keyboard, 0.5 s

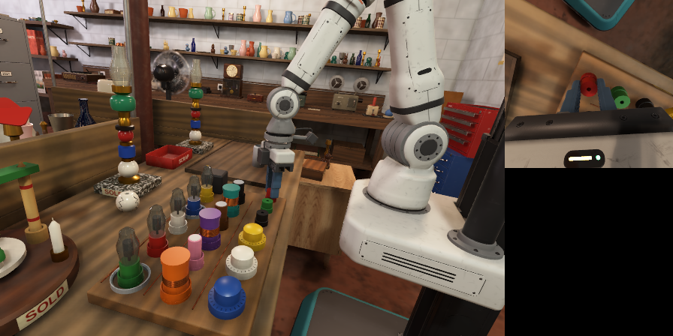R 77 285 618, 1 100 0, 29 -1 -96, 25. Camera 340, 3 35 94, 100 -9 0

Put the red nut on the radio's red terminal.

> d1 w1 z15
